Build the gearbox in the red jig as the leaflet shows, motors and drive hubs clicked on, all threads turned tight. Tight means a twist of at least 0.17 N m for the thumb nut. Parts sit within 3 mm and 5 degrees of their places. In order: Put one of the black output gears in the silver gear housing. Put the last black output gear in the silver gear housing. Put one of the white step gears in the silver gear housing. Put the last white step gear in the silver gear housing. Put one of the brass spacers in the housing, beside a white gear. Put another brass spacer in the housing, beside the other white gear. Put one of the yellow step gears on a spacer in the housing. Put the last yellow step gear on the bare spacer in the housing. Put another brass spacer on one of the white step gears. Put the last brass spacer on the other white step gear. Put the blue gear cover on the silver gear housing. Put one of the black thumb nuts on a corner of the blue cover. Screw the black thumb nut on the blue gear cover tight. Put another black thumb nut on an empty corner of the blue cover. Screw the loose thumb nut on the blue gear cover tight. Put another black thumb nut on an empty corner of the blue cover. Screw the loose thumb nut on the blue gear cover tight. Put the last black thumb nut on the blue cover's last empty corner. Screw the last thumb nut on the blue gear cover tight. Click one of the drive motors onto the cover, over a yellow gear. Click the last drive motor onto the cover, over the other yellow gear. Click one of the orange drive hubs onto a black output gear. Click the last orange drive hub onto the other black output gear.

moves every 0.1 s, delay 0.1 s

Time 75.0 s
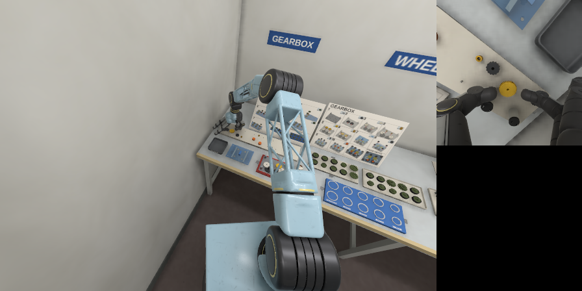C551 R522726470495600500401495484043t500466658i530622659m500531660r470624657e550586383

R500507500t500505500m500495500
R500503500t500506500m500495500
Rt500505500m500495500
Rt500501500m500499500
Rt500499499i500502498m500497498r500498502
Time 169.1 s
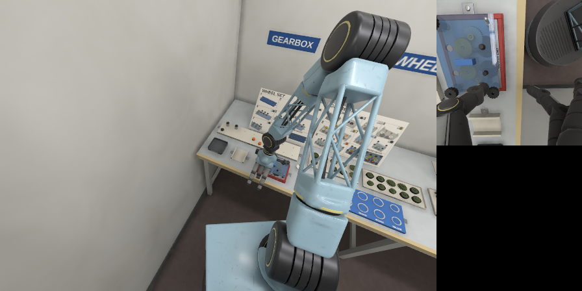C551 R562719382500600500449500414079t500445676i530624657m500547678r470625657e574540351

R488500482t500505500
R480500488t500508500
R476500499t500510500
R475500510t500508500
R479500521t500505500
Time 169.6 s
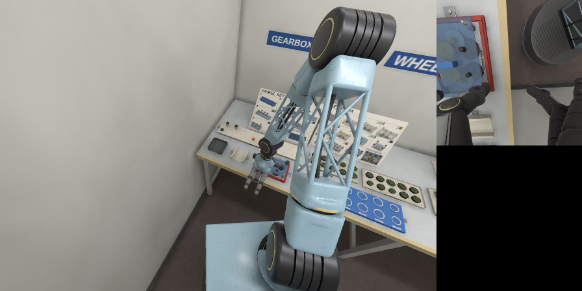C551 R557719376501600500447500415074t500450676i530624657m500547678r470625657e565538352

R492500522
R506500520t500498500e511505502
R514500517t500495500e515505501
R520500510t500491500e518503498
R524500502t500490501e519501496
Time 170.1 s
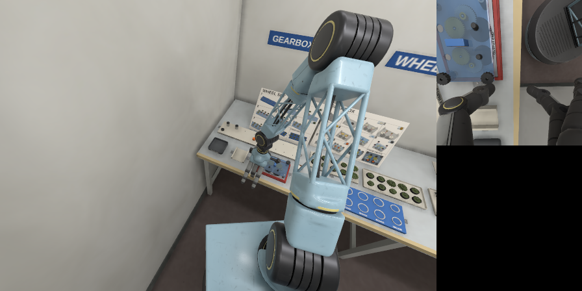C551 R555719386500600500450500414066t500458675i530624657m500547678r470625657e568540353

R523500489t500491500e514499495
R516500482e507496494
R505500479e496494496
R496500479t500503500e487494498
R488499482t500505500e480494500
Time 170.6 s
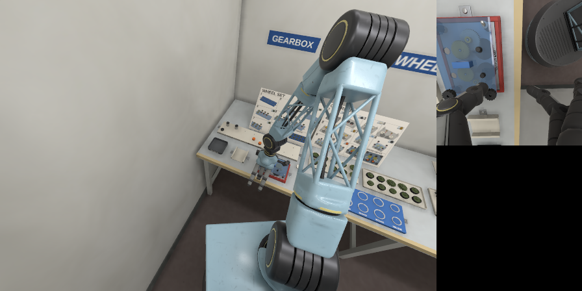C551 R562719380500600500449500414080t500444676i530624657m500547678r470625657e572539351

R480500488t500508501e478496502
R476500499t500509500e480499504
R475500510t500508500e485501505
R478500521t500505500e496504505
R492501522e507506504
